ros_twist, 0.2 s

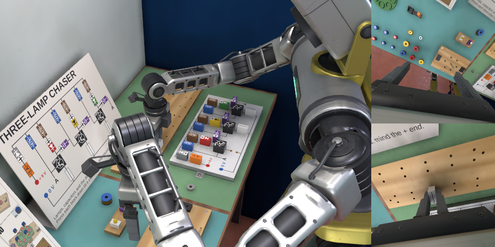R 456 -235 798, 0 0 -100, -25 -97 0, 15. L 408 206 1006, 0 0 -100, 0 -100 0, 110. Base. Camera 256 757 1704, 8 -77 -64, -99 -12 1

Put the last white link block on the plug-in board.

right_twist: {linear: {x: -0.001, y: 0.001, z: 0.088}, angular: {x: 0.00, y: 0.00, z: 0.00}}
right_gripper: {position: 0.000}
left_twist: {linear: {x: 0.000, y: 0.000, z: 0.000}, angular: {x: 0.00, y: 0.00, z: 0.00}}
left_gripper: {position: 0.110}
cmd_vel: {linear: {x: 0.000, y: 0.000}, angular: {z: 0.00}}
